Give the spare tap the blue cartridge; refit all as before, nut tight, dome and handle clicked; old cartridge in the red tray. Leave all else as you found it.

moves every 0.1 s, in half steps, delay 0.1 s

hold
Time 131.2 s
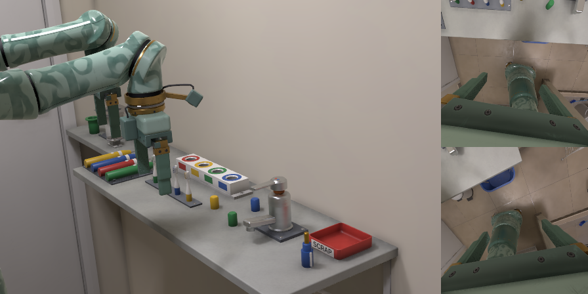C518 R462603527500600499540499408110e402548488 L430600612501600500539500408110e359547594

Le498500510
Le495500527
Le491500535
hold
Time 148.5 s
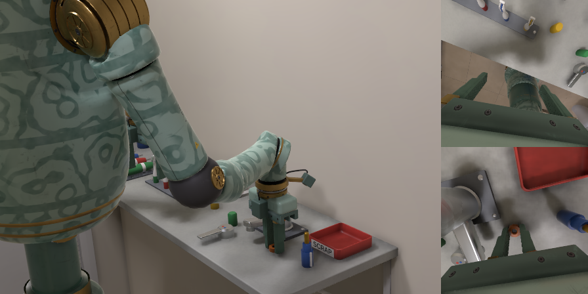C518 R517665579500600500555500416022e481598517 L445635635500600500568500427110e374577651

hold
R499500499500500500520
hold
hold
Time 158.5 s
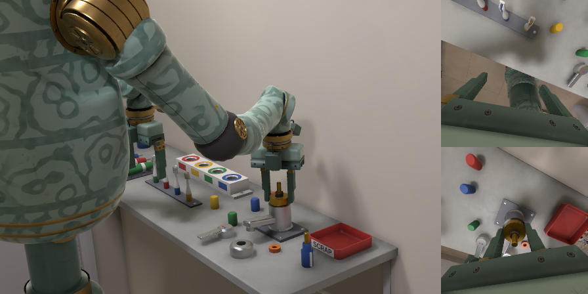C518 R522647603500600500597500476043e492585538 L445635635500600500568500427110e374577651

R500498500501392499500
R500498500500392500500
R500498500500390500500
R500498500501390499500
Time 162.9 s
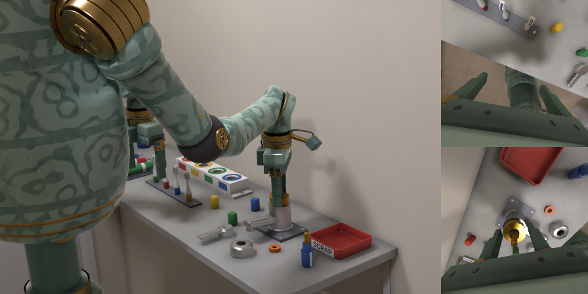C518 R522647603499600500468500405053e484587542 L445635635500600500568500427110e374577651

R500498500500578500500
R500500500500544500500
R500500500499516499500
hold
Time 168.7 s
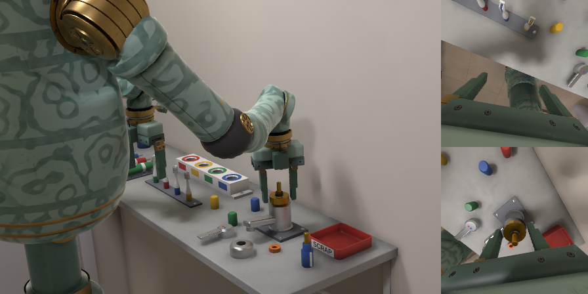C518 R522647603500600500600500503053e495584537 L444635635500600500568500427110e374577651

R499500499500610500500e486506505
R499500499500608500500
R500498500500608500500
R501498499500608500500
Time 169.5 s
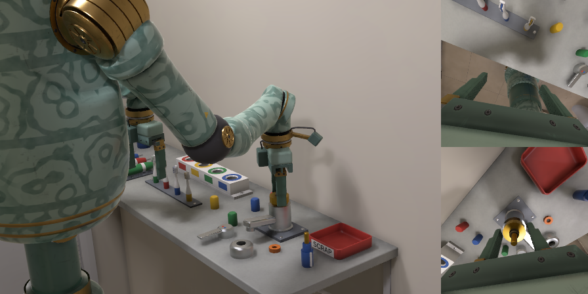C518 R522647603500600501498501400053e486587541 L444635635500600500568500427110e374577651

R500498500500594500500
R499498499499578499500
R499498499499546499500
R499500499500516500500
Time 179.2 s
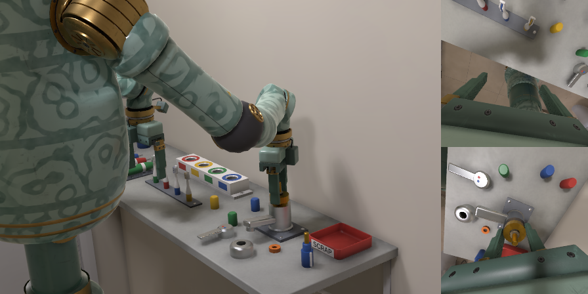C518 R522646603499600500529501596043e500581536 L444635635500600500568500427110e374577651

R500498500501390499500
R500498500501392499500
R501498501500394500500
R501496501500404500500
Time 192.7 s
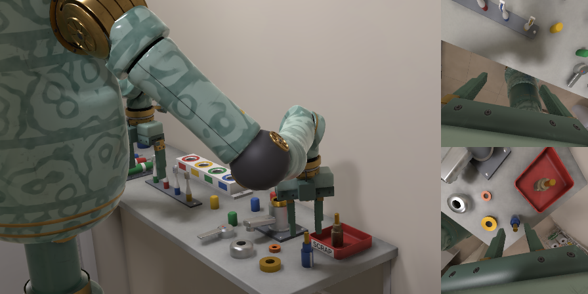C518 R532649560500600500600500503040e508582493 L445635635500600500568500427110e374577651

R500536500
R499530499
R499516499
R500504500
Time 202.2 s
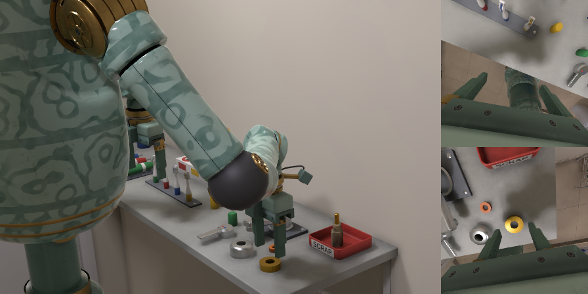C518 R513656560500600500555500416057e499589491 L445635635500600500568500427110e374577651

R499508501
R499520501
R497528500
R497530500
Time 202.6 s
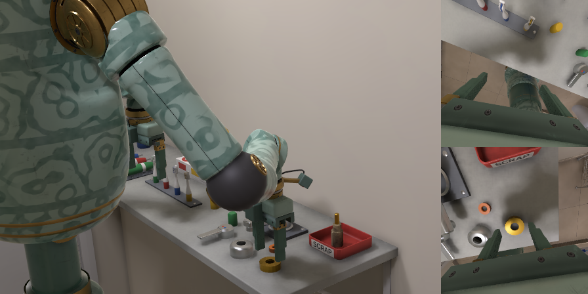C518 R513659560500600500555500416057e498589491 L445635635500600500568500427110e374577651

R499528499
R499524499
R500514500
R500506500
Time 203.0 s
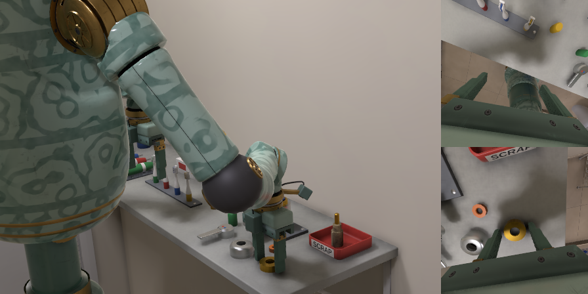C518 R513664560500600500555500416057e497591493 L445635635500600500568500427110e374577651

hold
hold
R499498499500502500479
hold
R500500500500500500500
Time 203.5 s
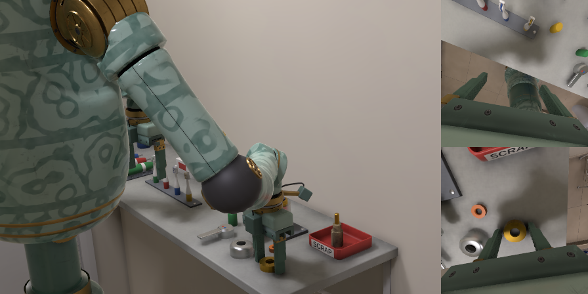C518 R513665560500600500554500416043e496591493 L445635635500600500568500427110e374577651

hold
hold
R500484500500500500490
R500460500
R500430500500498500500
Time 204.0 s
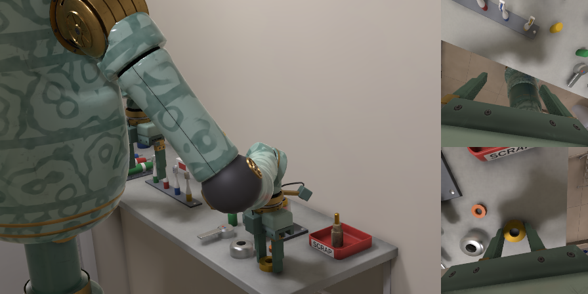C518 R513664560500600500554500416043e497591493 L445635635500600500568500427110e374577651

R501408501500494500500
R504402510500468500500
R507412526500432500500
R508432539497406500500e534480537
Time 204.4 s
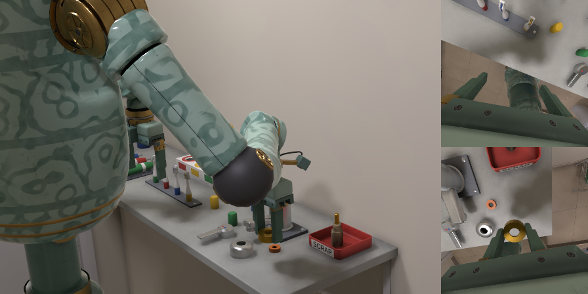C518 R513646561500600501562500422043e502586490 L445635635500600500568500427110e374577651

R509454543497396500500e523486546
R509472546499394499500e518490546
R508480544501394499500e514492544
R509486543501394499500e509494543
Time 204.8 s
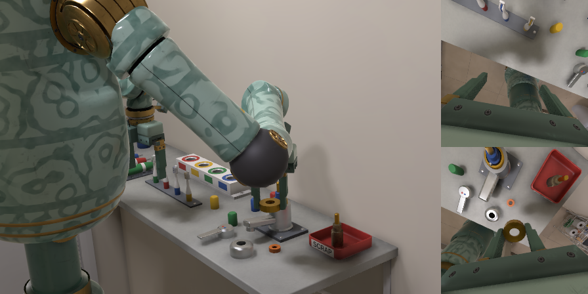C518 R515636570500600500599500484043e508583499 L445635635500600500568500427110e374577651

R508490544500394500500e506492546
R508492544499394499500e505492544
R509492543500394497500e504492543
R509492543501392499500e504492543
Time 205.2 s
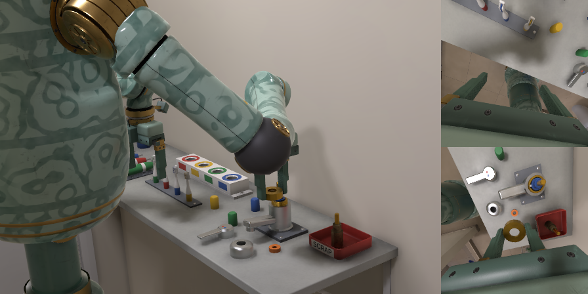C518 R517633579500600499581501559043e510581509 L445635635500600500568500427110e374577651

R509490543501392499500e502490544
R509490543501394499500e501490543
R508490544500394497500
R507492543499392499500
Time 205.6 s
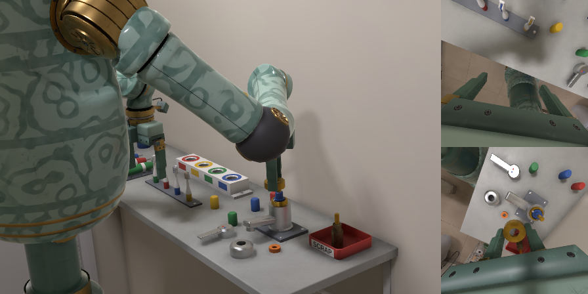C518 R519632589500600500514500599043e510579518 L445635635500600500568500427110e374577651

R508492541500392500500
R508494541500396500500
R507496540501402499500
R507504531501422499500
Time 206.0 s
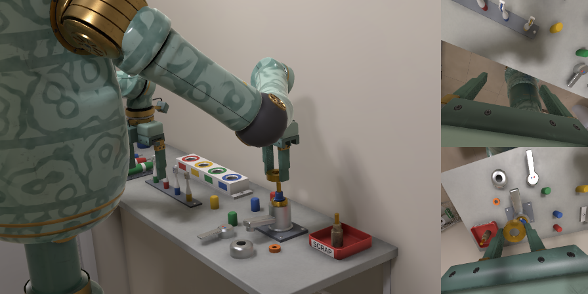C518 R521631598500600499440500580043e510576528 L445635635500600500568500427110e374577651

R505520520501448499500
R501532510501472499500
R500538503
R500538500500498500500
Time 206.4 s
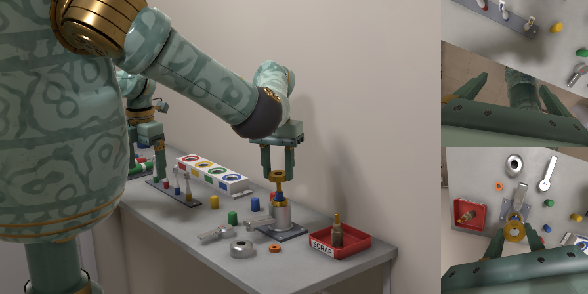C518 R522635603500600500412500548043e508575533 L445635635500600500568500427110e374577651

R499536499
R499524499
hold
R500500500
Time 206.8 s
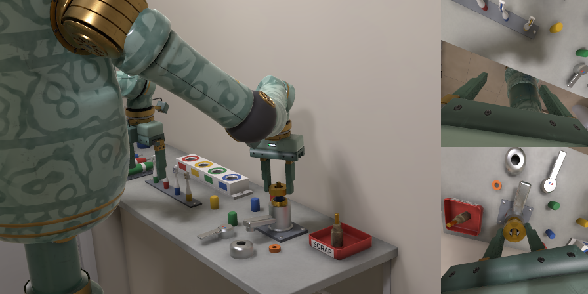C518 R522642603500600500412500547043e506576534 L445635635500600500568500427110e374577651

hold
hold
R500502500
R500506500
R497508500
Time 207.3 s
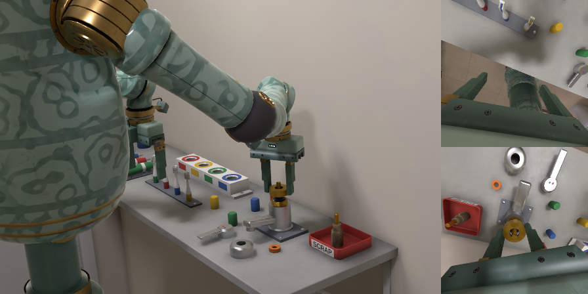C518 R522643603500600500412500547043e506576534 L445635635500600500568500427110e374577651

R497508500
R500508500
R500510500
R500510500
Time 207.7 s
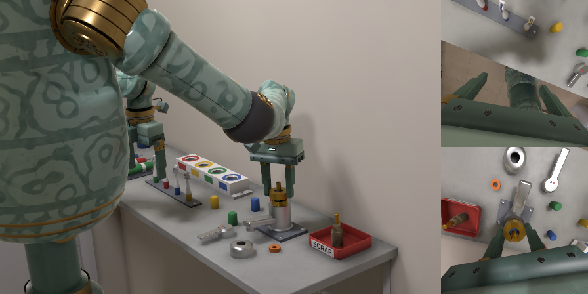C518 R522645603500600500412500548043e505577535 L445635635500600500568500427110e374577651

R500508500
R499508501501500501490
R499498499500500500490
R499498499500500500490
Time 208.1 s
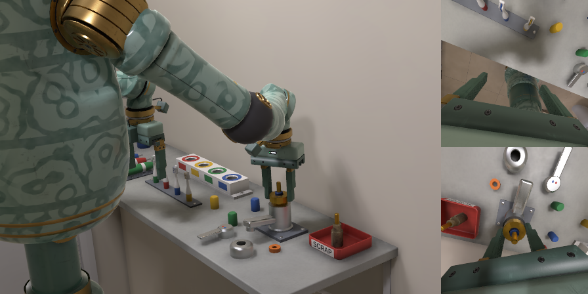C518 R522646603500600500412500547043e504577535 L445635635500600500568500427110e374577651

hold
hold
hold
hold
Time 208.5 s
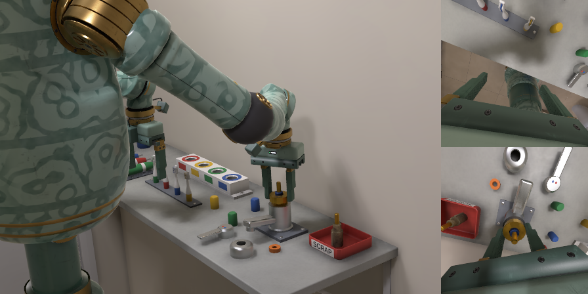C518 R522646603500600500412500547043e505577535 L445635635500600500568500427110e374577651

R497500500500530500500
R497500500501564501500
R496500498501588501500
R496500498501602501500
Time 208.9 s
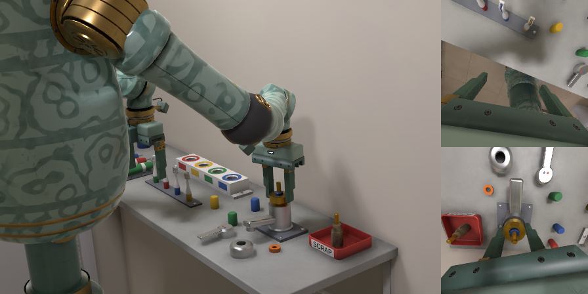C518 R523646603500600500430500572043e504578535 L445635635500600500568500427110e374577651

R496500498501608501500
R496500501501610501500
R496500501501610501500
R496500501501610501500
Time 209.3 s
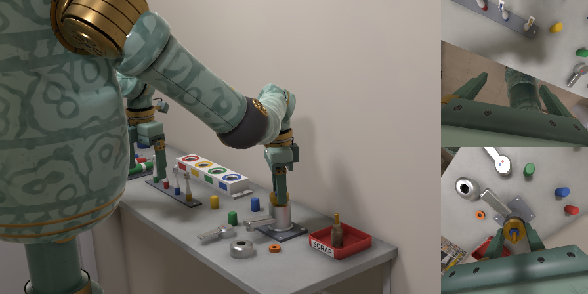C518 R523646603501600499503501600043e502579535 L445635635500600500568500427110e374577651

R496500501501610501500
R496500501501610501500
R496500504503610500500
R496500504503610500500
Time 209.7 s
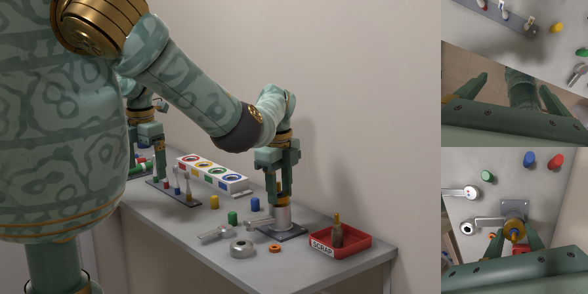C518 R522646603500600499574500567043e500581536 L445635635500600500568500427110e374577651

R496500504503610500500
R498500504503610500500
R498500504503610500500
R498500504503610500500
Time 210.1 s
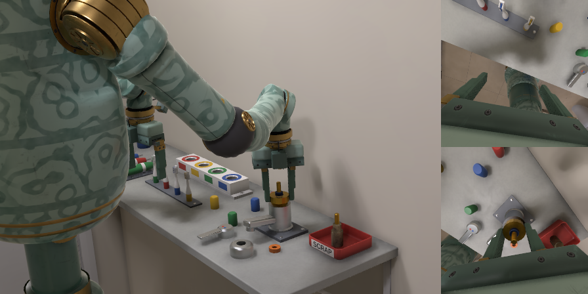C518 R522646603500600499600500492043e496583537 L445635635500600500568500427110e374577651

R500500506503610500500
R501500504501610499500
R501500504501610499500
R503500503500610500500
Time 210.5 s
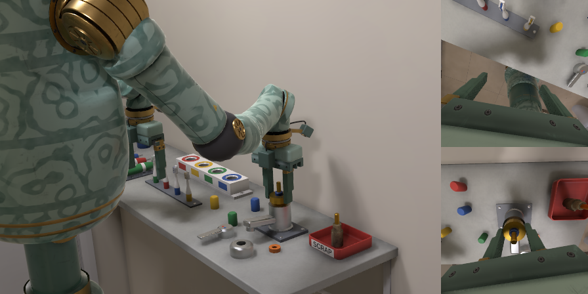C518 R522646603500600499563500422043e492585538 L444635635500600500568500427110e374577651

R503500503500610500500e483504508
R501500501501610499500
R503500500500610500500
R503502500500608500500
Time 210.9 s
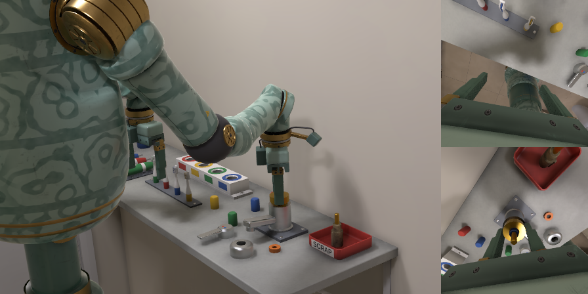C518 R522646603500600500487500401043e487587540 L444635635500600500568500427110e374577651

R503502500500596500500
R501502499500578500500
R503502497500546500500
hold
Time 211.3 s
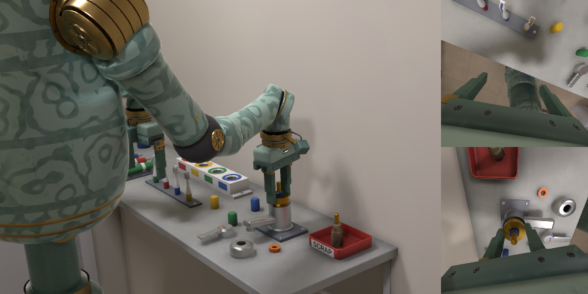C518 R522646603500600500430500429043e482587544 L444635635500600500568500427110e374577651

hold
R500500500500500500500
hold
hold
hold
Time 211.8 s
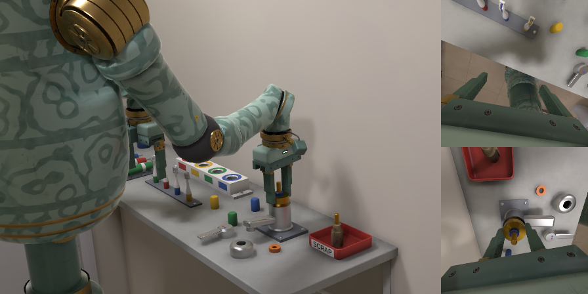C518 R522646603500600500428500431043e482587544 L445635635500600500568500427110e374577651

R500500497500500500510
R502502496500496500500
R502502496500470500500
R501500499500436500500
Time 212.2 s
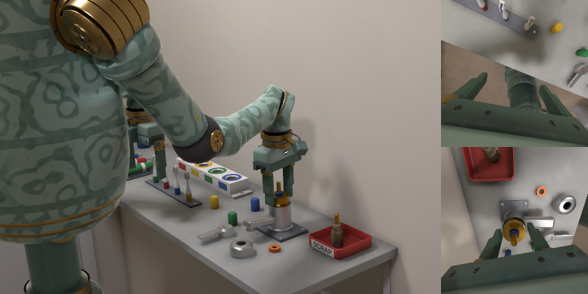C518 R522647603500600500430500428053e482588544 L445635635500600500568500427110e374577651

R500498500500410500500
R499498501501398499500
R500498500501392499500
R500498500500392500500
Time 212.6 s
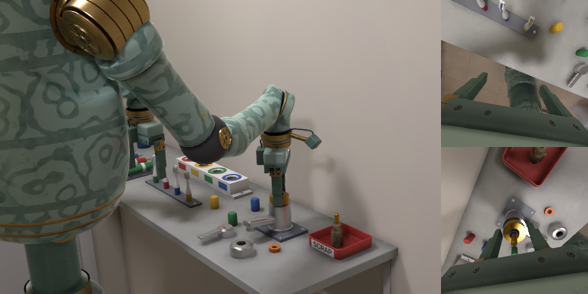C518 R522647603500600500491500400053e485587541 L445635635500600500568500427110e374577651

R500500500500392500500e529492487
R500500500500390500500
R500498500500390500500
R497498500500392500500
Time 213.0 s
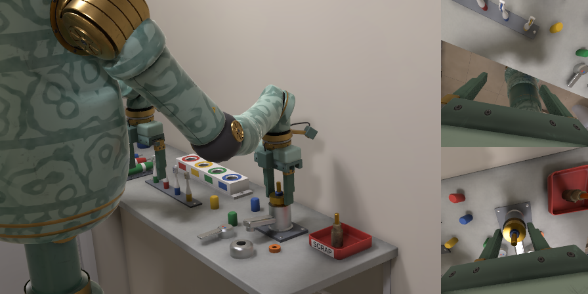C518 R522647603500600500566500425053e491586539 L445635635500600500568500427110e374577651

R499498499500392500500
R500500500500392500500
R500500500500392500500
R500498500500390500500
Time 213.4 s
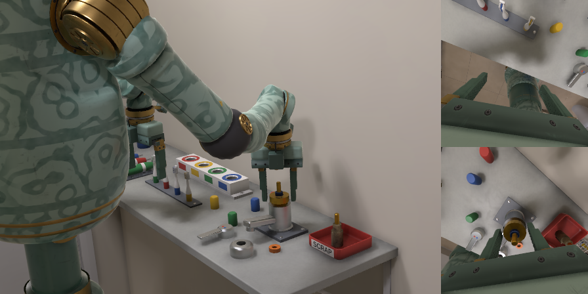C518 R522647603500600500600500495053e495584537 L445635635500600500568500427110e374577651

R500498500500390500500
R499500499500392500500
R500500500501392499500
R500498500501392499500
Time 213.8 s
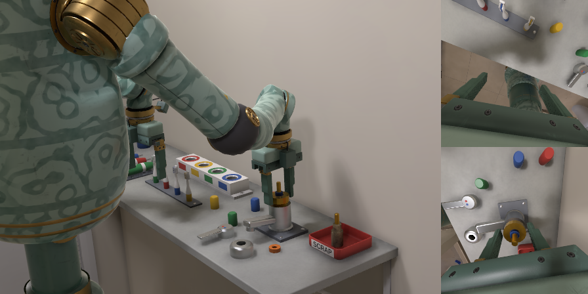C518 R522647603500600500572500569053e498582536 L445635635500600500568500427110e374577651

R500498500500392500500
R500498500500390500500
R500500500500390500500
R499500499500392500500
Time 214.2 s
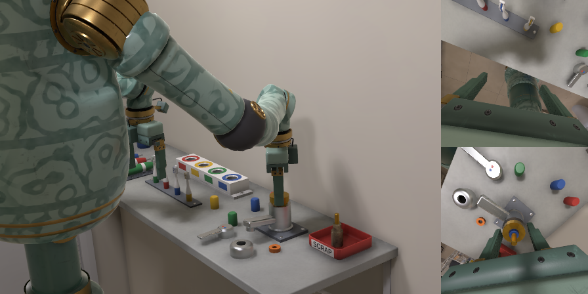C518 R522647603500600500499500600053e501580536 L445635635500600500568500427110e374577651

R499498499500392500500
R500498500501394499500
R500500500500404500500
R500500500500422500500
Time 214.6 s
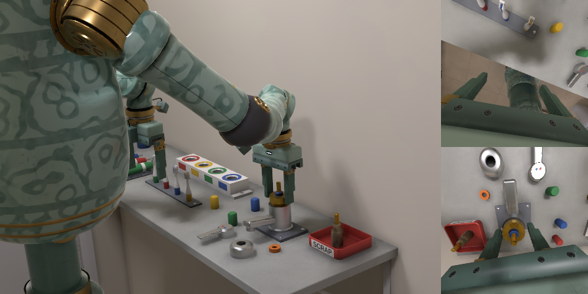C518 R522647603500600500428500570053e503578535 L445635635500600500568500427110e374577651

R500498500500454500500
R499498499
R499500499500498500500
hold
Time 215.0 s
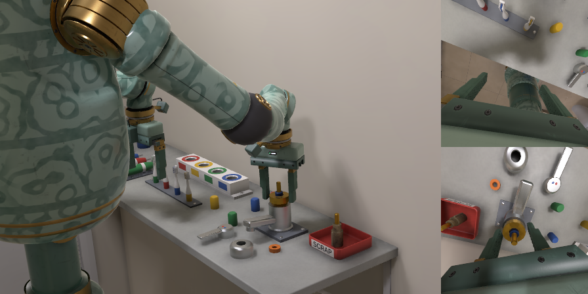C518 R522647603500600500412500547053e504578535 L445635635500600500568500427110e374577651

hold
R499498501500500500483
R500498500500506500500
R499498501501532501500
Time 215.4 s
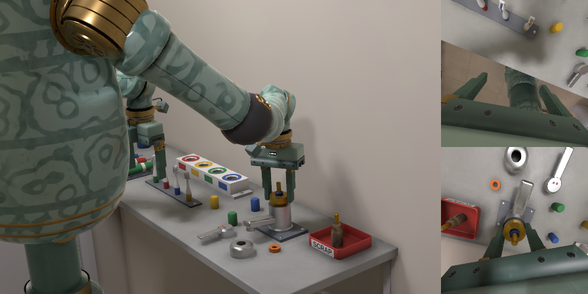C518 R522647603500600499412500547043e504578535 L445635635500600500568500427110e374577651

R499498501501562499500
R499498501500586500500
R499498501501602501490
R499498501501608501500
